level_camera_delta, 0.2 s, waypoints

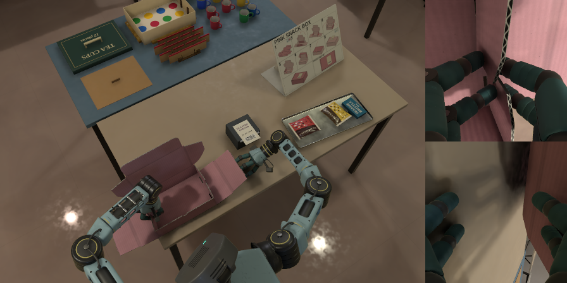R 82 1415 721, -79 47 -41, -41 -88 -22, 69, tips 19 -43 131, 19 42 131, -19 56 127, -19 -43 131. L -291 1421 529, -18 98 -11, -89 -21 -41, 0, tips 18 -2 125, 19 -17 129, -19 -5 126, -19 9 127. Base. Camera 2224, -2 85 52, 100 2 0

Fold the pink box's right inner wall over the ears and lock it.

R486484498500500500507t500494500i500501500m500493502r500494500 L502506500489500524500t500487491i500516494m500507497r500488495 B500500500
